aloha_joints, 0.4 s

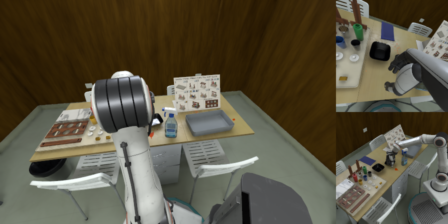R joints 52 12 108 -22 45 30, 422 -439 151, 10 28 -96, 10 -96 -27, 45, tips 22 33 176, 33 100 177, 9 100 177, -14 57 94, -31 55 85. Torso joints 426. Base. Head -68 39. Camera -28 75 754, 28 -72 -64, -93 -37 0
[0.903, 0.211, 1.882, -0.386, 0.790, 0.532, 0.33, 0.022, 0.033, 0.176, 0.033, 0.100, 0.177, 0.009, 0.100, 0.177, -0.014, 0.057, 0.094, -0.031, 0.055, 0.085, 0.426, 0.000, 0.000, 0.000, -1.194, 0.689]

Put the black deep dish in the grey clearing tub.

[1.017, 0.369, 1.696, -0.483, 0.921, 0.690, 0.34, 0.022, 0.033, 0.176, 0.033, 0.100, 0.177, 0.009, 0.100, 0.177, -0.014, 0.057, 0.094, -0.030, 0.055, 0.085, 0.426, 0.000, 0.000, 0.000, -1.192, 0.689]
